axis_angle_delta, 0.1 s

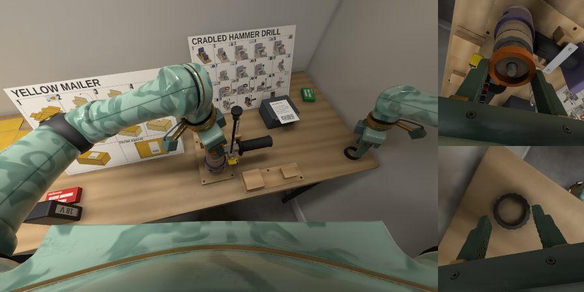R 404 -521 47, -13 -21 -97, -84 54 0, 55. L 350 6 173, 11 -22 -97, 89 45 0, 57. Base. Camera 116 -1 551, 51 -1 -86, -1 -100 0

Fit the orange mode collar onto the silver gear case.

right position: 0.0 0.0 0.0
left position: -0.1 0.0 -0.5; gripper: 4.7
base: 0.0 0.0 0.0
